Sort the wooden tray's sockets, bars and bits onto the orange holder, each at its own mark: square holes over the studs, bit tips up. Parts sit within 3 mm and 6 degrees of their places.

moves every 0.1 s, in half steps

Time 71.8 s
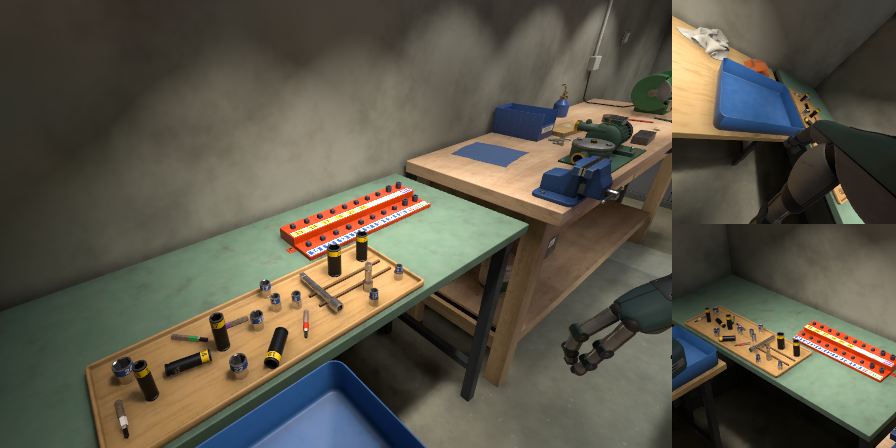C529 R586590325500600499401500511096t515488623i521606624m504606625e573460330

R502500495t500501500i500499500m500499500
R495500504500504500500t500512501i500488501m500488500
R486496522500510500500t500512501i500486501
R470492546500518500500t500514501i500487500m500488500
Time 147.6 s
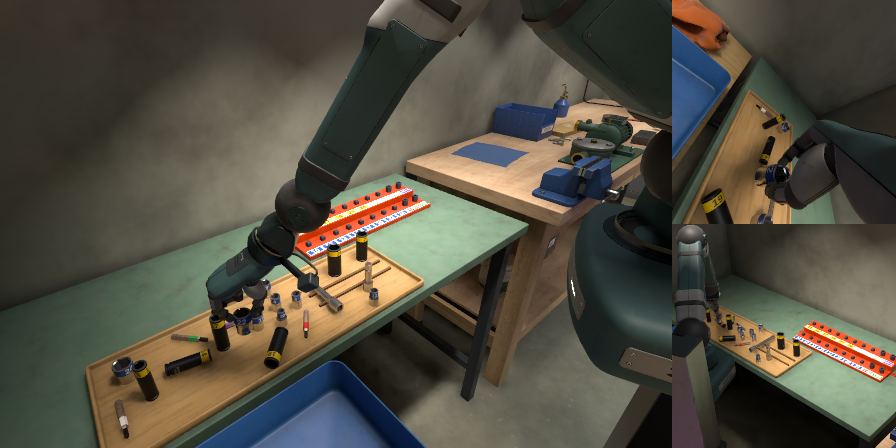C529 R458601366494597524402500478014t515526624i515565626m506545563e542480357

R544448576500516500500
R550470587502518500500
R552486593502518500500
R552498595502520498500
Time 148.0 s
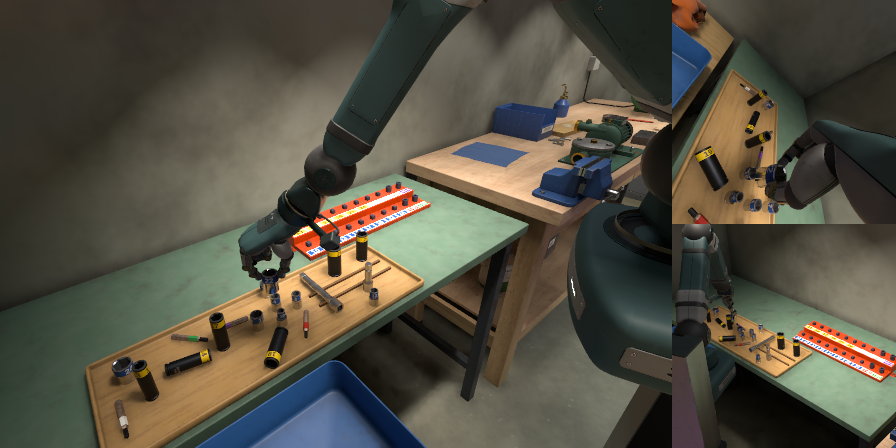C529 R467595381497597525401500489014t515526624i515565626m506545563e550473363

R552506595500520498500
R552508595502522500500
R552510597502522500500
R552510597502522500500
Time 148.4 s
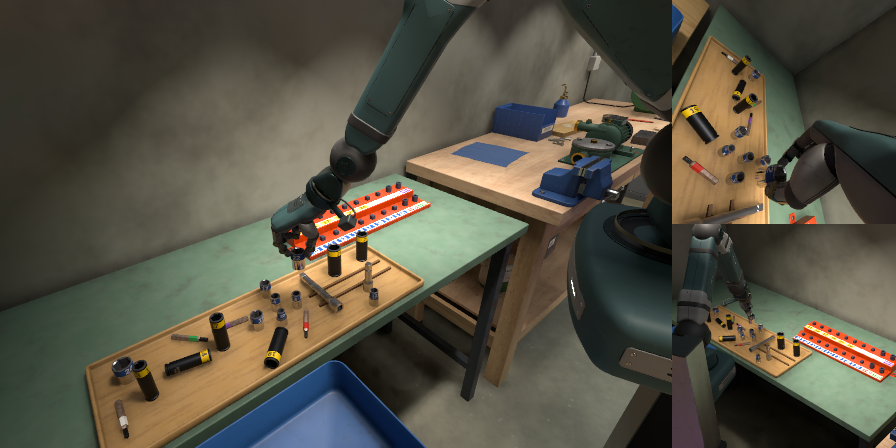C529 R479597404502597525400500507014t515526624i515565626m506545563e554472372

R554510596502522500500
R554508596502522500500
R554508596502522500500
R554508596502520500500
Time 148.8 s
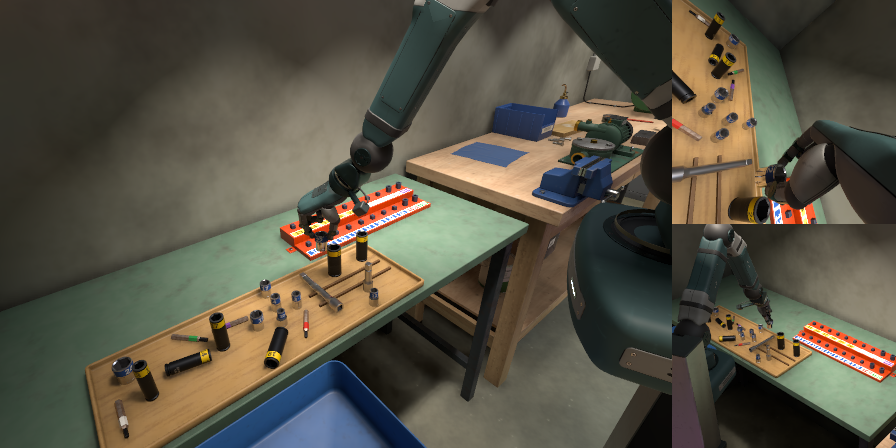C529 R490599423506597525403500522014t515526624i515565626m506545563e557473380

R554510596502520500500
R554510596502522500500
R554510596502522500500
R556508596502520500500
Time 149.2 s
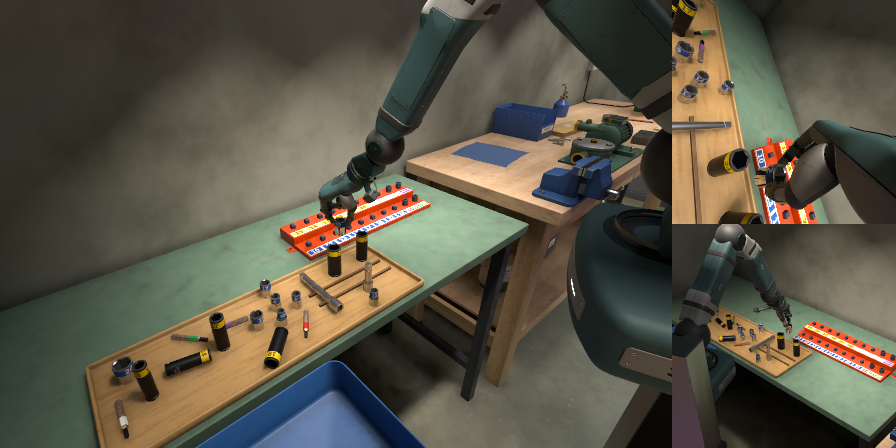C529 R500601443510597524407500537014t515526624i515565626m506545563e560475390

R556508596502520500500
R556508596502520500500
R556508596502520500500
R556508596502518500500
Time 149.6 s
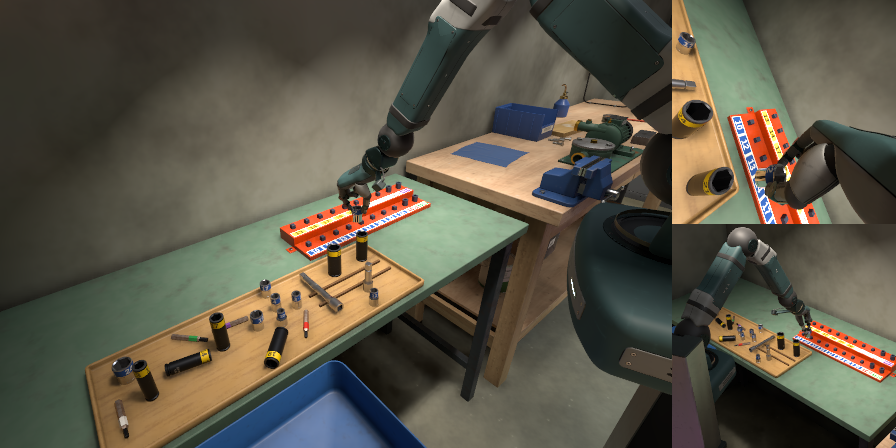C529 R511603463514596523414500550014t515526624i515565626m506545563e565479399

R554508595502518500500
R552508587502516500500
R548508579502514500500
R545508572502512500500
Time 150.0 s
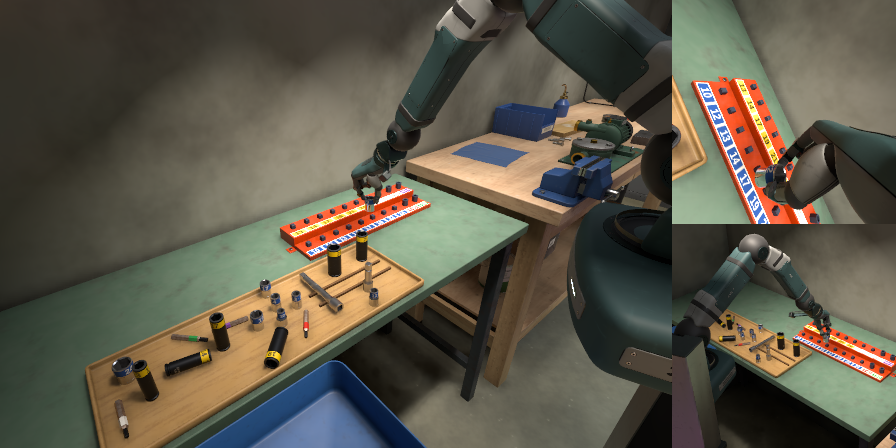C529 R521605481517596521420501560014t515526624i515565626m506545563e569484407

R542510570502512500500
R542510568502512500500
R542512567500512500500
R541518565502510500500
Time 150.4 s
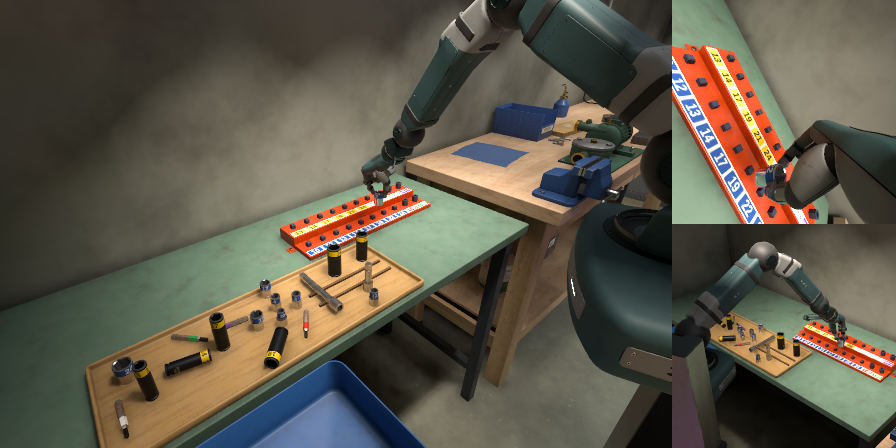C529 R528608495519596520425501566014t515526624i515565626m506545563e572490414

R538526561502510500500
R531532548
R524536534502506500500
R514532515
